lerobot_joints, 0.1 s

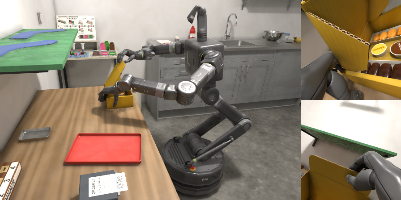R joints 84 34 -79 117 -7 -52 97, 571 35 237, 65 54 -54, 58 10 81, 0, tips 16 47 122, 20 60 125, 4 58 124, -12 55 121, -28 59 109. L joints 72 42 -60 74 89 -48 -26, 661 195 45, 18 -19 -97, -68 68 -26, 63, tips 15 -8 125, 21 -86 126, 4 -85 125, -12 -86 122, -27 -88 109. Torso joints 206. Base. Camera 656 1373 595, -18 -89 -42, -98 19 2
{"right_j1.pos": 84.1, "right_j2.pos": 33.6, "right_j3.pos": -79.3, "right_j4.pos": 116.6, "right_j5.pos": -6.7, "right_j6.pos": -51.6, "right_j7.pos": 97.0, "right_grip.pos": 0, "right_thumb_x.pos": 15.8, "right_thumb_y.pos": 47.1, "right_thumb_z.pos": 122.2, "right_index_x.pos": 20.3, "right_index_y.pos": 60.3, "right_index_z.pos": 124.8, "right_middle_x.pos": 3.6, "right_middle_y.pos": 57.9, "right_middle_z.pos": 123.8, "right_ring_x.pos": -12.5, "right_ring_y.pos": 55.4, "right_ring_z.pos": 120.7, "right_little_x.pos": -27.5, "right_little_y.pos": 59.0, "right_little_z.pos": 109.5, "left_j1.pos": 72.4, "left_j2.pos": 41.5, "left_j3.pos": -59.6, "left_j4.pos": 73.6, "left_j5.pos": 89.0, "left_j6.pos": -48.3, "left_j7.pos": -26.1, "left_grip.pos": 66, "left_thumb_x.pos": 14.9, "left_thumb_y.pos": -7.8, "left_thumb_z.pos": 124.6, "left_index_x.pos": 20.6, "left_index_y.pos": -86.4, "left_index_z.pos": 125.6, "left_middle_x.pos": 3.8, "left_middle_y.pos": -85.3, "left_middle_z.pos": 125.2, "left_ring_x.pos": -12.0, "left_ring_y.pos": -86.1, "left_ring_z.pos": 121.7, "left_little_x.pos": -27.2, "left_little_y.pos": -87.9, "left_little_z.pos": 109.2, "t1.pos": 205.7, "forward.pos": 0.0, "left.pos": 0.0, "turn_left.pos": 0.0}

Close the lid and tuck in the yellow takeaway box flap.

{"right_j1.pos": 81.5, "right_j2.pos": 33.6, "right_j3.pos": -78.8, "right_j4.pos": 116.9, "right_j5.pos": -12.4, "right_j6.pos": -51.1, "right_j7.pos": 98.3, "right_grip.pos": 0, "right_thumb_x.pos": 17.2, "right_thumb_y.pos": 65.8, "right_thumb_z.pos": 112.8, "right_index_x.pos": 20.1, "right_index_y.pos": 41.7, "right_index_z.pos": 117.1, "right_middle_x.pos": 3.9, "right_middle_y.pos": 54.2, "right_middle_z.pos": 122.4, "right_ring_x.pos": -12.2, "right_ring_y.pos": 54.3, "right_ring_z.pos": 120.2, "right_little_x.pos": -27.5, "right_little_y.pos": 58.0, "right_little_z.pos": 109.5, "left_j1.pos": 72.4, "left_j2.pos": 41.6, "left_j3.pos": -59.6, "left_j4.pos": 73.8, "left_j5.pos": 89.0, "left_j6.pos": -48.2, "left_j7.pos": -26.1, "left_grip.pos": 65, "left_thumb_x.pos": 14.8, "left_thumb_y.pos": -8.1, "left_thumb_z.pos": 124.6, "left_index_x.pos": 21.3, "left_index_y.pos": -85.8, "left_index_z.pos": 125.9, "left_middle_x.pos": 3.9, "left_middle_y.pos": -85.7, "left_middle_z.pos": 125.9, "left_ring_x.pos": -12.0, "left_ring_y.pos": -86.3, "left_ring_z.pos": 121.7, "left_little_x.pos": -27.1, "left_little_y.pos": -87.9, "left_little_z.pos": 109.2, "t1.pos": 205.6, "forward.pos": 0.0, "left.pos": 0.0, "turn_left.pos": 0.0}
